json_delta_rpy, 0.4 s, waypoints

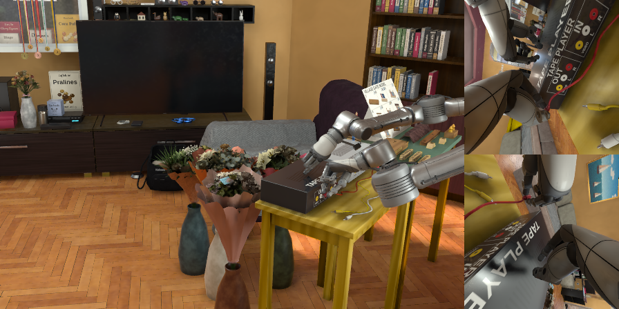R 795 118 113, 57 3 -82, -6 100 0, 7, tips 16 34 134, 17 67 136, 7 47 81, -11 43 72. L 668 220 92, 23 54 -81, -97 19 -14, 0, tips 17 -38 135, 18 -61 136, 7 -48 72, -11 -45 64. Base. Camera 9 1738 795, 54 -77 -33, -82 -58 1

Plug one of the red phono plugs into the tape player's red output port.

{"right": {"position": {"x": 0.1, "y": 0.1, "z": -0.3}, "grip": 0.06, "thumb": {"thumb_x": -0.3, "thumb_y": 0.0, "thumb_z": 0.0}, "index": {"index_x": -0.9, "index_y": 0.6, "index_z": 0.2}, "middle": {"middle_x": -0.1, "middle_y": -0.9, "middle_z": -0.6}, "ring": {"ring_x": 0.0, "ring_y": 0.7, "ring_z": -0.5}}, "left": {"position": {"x": 42.4, "y": 24.5, "z": 23.4}, "rotation": {"roll": -1.1, "pitch": -4.6, "yaw": 9.4}, "thumb": {"thumb_x": 1.0, "thumb_y": -8.0, "thumb_z": -2.0}, "index": {"index_x": 1.0, "index_y": 6.8, "index_z": -2.7}, "middle": {"middle_x": 0.0, "middle_y": 0.0, "middle_z": -2.0}, "ring": {"ring_x": 0.0, "ring_y": -1.0, "ring_z": -1.8}}}
